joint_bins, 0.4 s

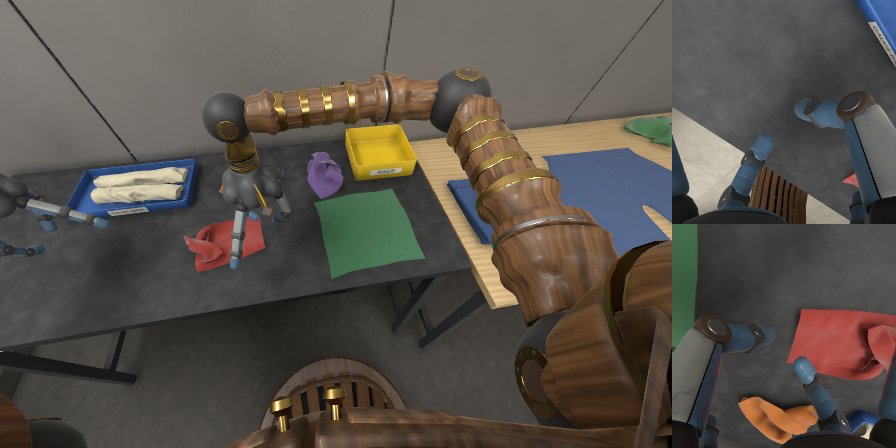R joints 15 90 -89 109 90 -91 30, 540 101 111, -1 -1 -100, 43 90 -1, 37, tips 0 -28 178, 146 0 158, 0 28 178, -145 0 158. L joints 87 107 -101 104 -76 76 14, 551 608 140, 0 0 -100, 100 0 0, 40, tips 0 30 179, 146 0 157, 0 -30 179, -146 0 158. Torso joints 264. Base. Head -10 54. Camera 108 -9 649, 58 -10 -81, -17 -99 0

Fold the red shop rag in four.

107 118 120 109 117 133 114 52 128 128 128 128 128 128 128 128 128 127 128 128 128 128 128 128 128 128 128 53 128 128 128 128 128 128 128 128 128 128 128 128 128 128 128 128 128 128
